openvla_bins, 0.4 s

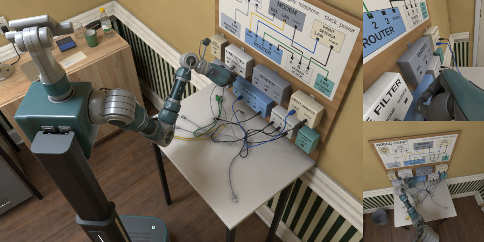R 231 -202 1444, 66 0 75, 62 56 -55, 0, tips 14 39 124, 17 52 126, 6 44 69, -10 40 62, -21 39 56. Base. Camera 1248, -8 -64 -76

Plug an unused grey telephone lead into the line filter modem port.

118 171 113 95 102 125 31 128 124 129 127 132 128 128 128 129 128 128 131 128 128 129 128 128 128
